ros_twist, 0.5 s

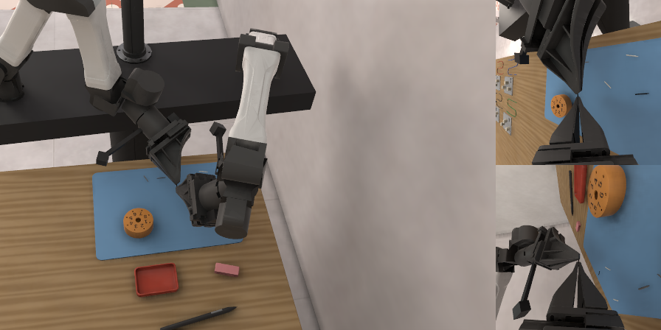R 384 19 870, 82 50 -28, -36 7 -93, 1. L 411 26 870, -34 -51 -79, -11 86 -51, 1. Camera 1024 -130 1732, -58 28 -77, 28 95 14

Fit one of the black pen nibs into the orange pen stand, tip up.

right_twist: {linear: {x: 0.000, y: 0.000, z: 0.000}, angular: {x: 0.00, y: 0.00, z: 0.00}}
right_gripper: {position: 0.000}
left_twist: {linear: {x: 0.000, y: 0.000, z: 0.000}, angular: {x: 0.00, y: 0.00, z: 0.00}}
left_gripper: {position: 0.028}
